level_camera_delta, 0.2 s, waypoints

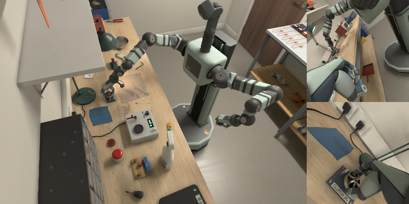R -292 1073 915, 0 100 0, -95 0 -31, 42, tips 13 11 104, 20 66 105, 5 65 105, -8 36 47. L 415 1000 621, 0 100 1, 78 0 -62, 6, tips 14 -26 90, 15 -53 92, 5 -36 63, -9 -34 56. Base. Camera 1115, 2 79 62, 100 -2 0

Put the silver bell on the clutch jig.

R500506501500500500485t501518497i499491499m500491497r500500500 L500500500500500500499t500500500i500500500m500500499r500500500 B500500500
